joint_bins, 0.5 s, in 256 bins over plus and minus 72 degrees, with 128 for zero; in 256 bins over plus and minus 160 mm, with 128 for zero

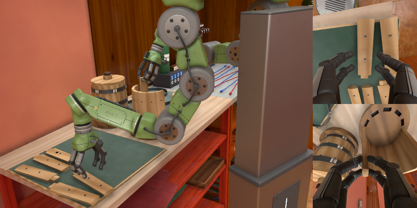R joints -5 33 37 39 76 -129 -120, 653 -28 242, 4 49 -87, -100 2 -3, 6, tips 19 -10 146, 18 12 146, -18 12 146, -18 -11 145. L joints 45 -17 35 93 58 -144 -65, 321 431 69, 0 -1 -100, -21 98 -1, 52, tips 18 34 146, 18 -34 147, -18 -33 146, -18 33 146. Torso joints 830. Base. Camera -606 755 643, 78 -53 -34, -57 -82 -5

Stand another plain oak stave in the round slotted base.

127 128 127 128 127 129 127 0 128 128 128 128 128 128 128 128 128 128 128 128 128 128 128 128 128 128 128 106 128 128 128 128 128 128 128 128 128 128 128 128 128 128 128 128
